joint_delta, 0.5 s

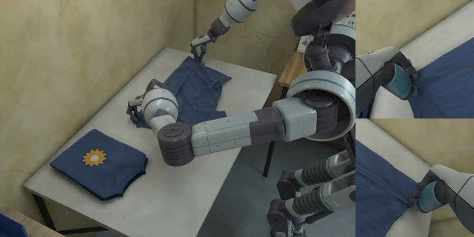R joints -28 140 4 89 61 0 76, 804 -497 834, 0 0 -100, 100 6 0, 0, tips 19 49 154, 30 63 155, 7 63 154. L joints 107 38 -95 93 44 -61 71, 849 113 823, 1 -1 -100, -100 -1 -1, 17, tips 21 -39 153, 30 -76 154, 6 -76 154. Torso joints 420. Base. Camera 84 1228 1989, 34 -67 -66, -90 -44 -1

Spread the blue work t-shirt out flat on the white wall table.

R500504495497502504502500t505525490i499486494m500497497 L498498498496502500497501t500500500i500499500m500500500 B500500500
